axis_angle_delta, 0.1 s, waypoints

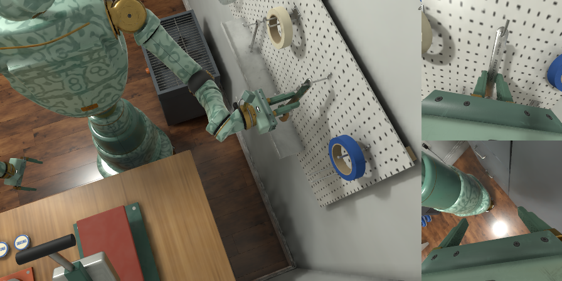R 193 -375 770, 11 46 -88, 89 -45 -12, 110. L 466 594 1396, -1 100 1, 100 1 1, 21. Camera 779 243 2252, -31 11 -95, 33 94 0

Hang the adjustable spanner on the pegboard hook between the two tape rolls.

right position: 0.0 0.0 -0.1; rotation: -0.40 -0.74 0.53 0.2
left position: -0.1 2.1 -0.4; rotation: 1.00 0.02 0.01 8.0; gripper: 0.0
